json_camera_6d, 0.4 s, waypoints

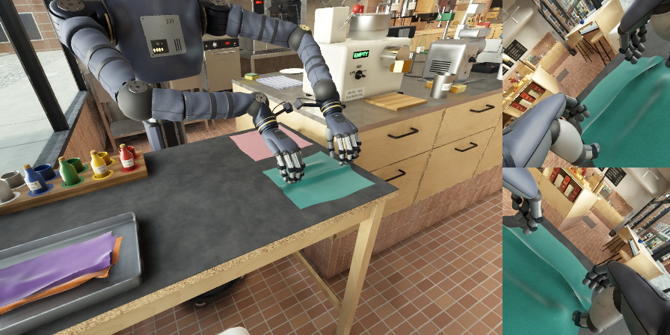R 110 19 714, 13 93 36, 54 24 -81, 48, tips 15 16 124, 21 78 125, 4 78 125, -13 79 122, -28 81 110. L 270 -31 781, 13 92 36, -19 -33 92, 48, tips 15 -16 124, 21 -78 125, 4 -78 125, -13 -79 122, -28 -81 110. Base. Camera 422, -6 -86 -51
{"right": {"position": [0.110, 0.019, 0.714], "rotation": [0.832, -0.296, 0.469, 0.540, 0.238, -0.807], "gripper": 0.048, "thumb": [0.015, 0.016, 0.124], "index": [0.021, 0.078, 0.125], "middle": [0.004, 0.078, 0.125], "ring": [-0.013, 0.079, 0.122], "little": [-0.028, 0.081, 0.110]}, "left": {"position": [0.270, -0.031, 0.781], "rotation": [-0.972, 0.188, -0.137, -0.194, -0.330, 0.924], "gripper": 0.048, "thumb": [0.015, -0.016, 0.124], "index": [0.021, -0.078, 0.125], "middle": [0.004, -0.078, 0.125], "ring": [-0.013, -0.079, 0.122], "little": [-0.028, -0.081, 0.110]}, "base": [0.000, 0.000, 0.000]}

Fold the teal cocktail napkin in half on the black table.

{"right": {"position": [0.112, 0.029, 0.718], "rotation": [0.832, -0.294, 0.470, 0.538, 0.227, -0.811], "gripper": 0.060, "thumb": [0.015, 0.009, 0.124], "index": [0.021, 0.084, 0.125], "middle": [0.004, 0.085, 0.125], "ring": [-0.013, 0.085, 0.122], "little": [-0.028, 0.087, 0.110]}, "left": {"position": [0.270, -0.022, 0.787], "rotation": [-0.972, 0.191, -0.136, -0.193, -0.319, 0.928], "gripper": 0.060, "thumb": [0.015, -0.009, 0.124], "index": [0.021, -0.085, 0.125], "middle": [0.004, -0.085, 0.125], "ring": [-0.013, -0.085, 0.122], "little": [-0.028, -0.086, 0.110]}, "base": [0.000, 0.000, 0.001]}
